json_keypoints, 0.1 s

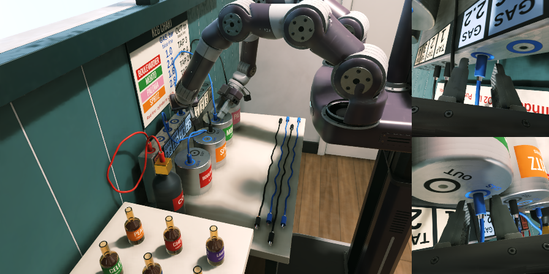R 510 -157 152, 43 59 -68, -81 59 0, 34. L 616 -36 228, 44 -61 -66, 82 58 1, 34. Base. Camera 170 891 740, 30 -79 -54, -95 -31 -7
{"right": {"points": [458.1, -228.2, 233.8, 531.6, -173.1, 152.0, 487.6, -141.4, 151.8]}, "left": {"points": [563.2, 37.6, 307.0, 637.9, -20.0, 228.1, 593.6, -51.2, 227.5]}, "base": [0.0, 0.0, 0.000]}

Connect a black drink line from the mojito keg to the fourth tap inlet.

{"right": {"points": [448.7, -240.9, 242.9, 522.7, -185.3, 161.8, 478.8, -153.6, 161.6]}, "left": {"points": [553.3, 52.9, 313.0, 627.9, -4.6, 233.9, 583.7, -35.9, 233.4]}, "base": [0.3, 0.0, 0.000]}
